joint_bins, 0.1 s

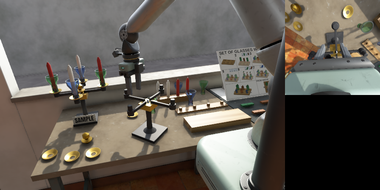R joints -24 29 22 101 -13 52 7, 427 340 209, 0 0 -100, 70 -71 0, 50. Torso joints 469. Base. Camera -282 416 488, 91 -14 -40, -18 -98 -7

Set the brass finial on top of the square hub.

121 134 128 125 126 124 133 115 128 128 128 128
